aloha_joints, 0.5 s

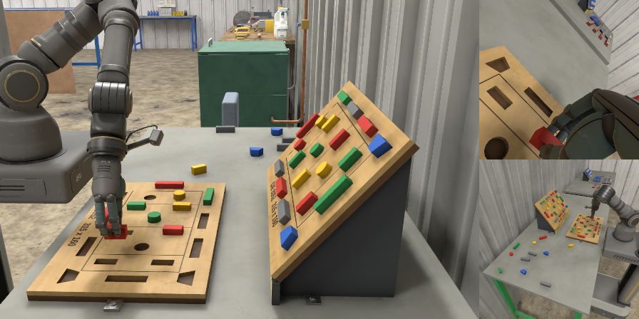R joints -34 50 -75 131 56 20 13, 327 -273 72, 2 3 -100, 1 -100 -3, 10, tips 13 25 104, 19 47 106, 3 49 105. Torso joints 593. Base. Camera 564 -933 433, -4 94 -34, 100 4 -1
[-0.587, 0.872, -1.315, 2.280, 0.984, 0.357, 0.220, 0.13, 0.013, 0.025, 0.104, 0.019, 0.047, 0.106, 0.003, 0.049, 0.105, 0.593, 0.000, 0.000, 0.000]

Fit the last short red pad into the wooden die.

[-0.405, 0.855, -1.164, 2.250, 1.033, 0.230, 0.134, 0.00, 0.016, 0.041, 0.099, 0.017, 0.036, 0.101, 0.004, 0.043, 0.103, 0.593, 0.000, 0.000, 0.000]
